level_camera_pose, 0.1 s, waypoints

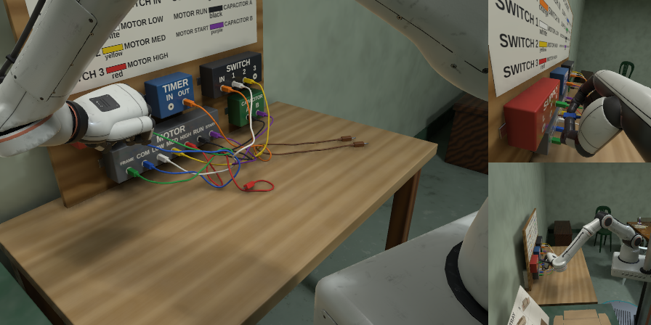R -257 339 751, -12 78 62, 71 -37 60, 0, tips 23 52 154, 26 79 157, 9 65 88, -14 62 79, -32 60 72. Base. Camera 497, -2 48 88, 100 4 0
R436585438488578562571463560000t500500500i500500500m500500500r500500500l500500500 B500500500

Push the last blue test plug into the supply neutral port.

R436585438488578561571464560000t504509496i501492495r500500498
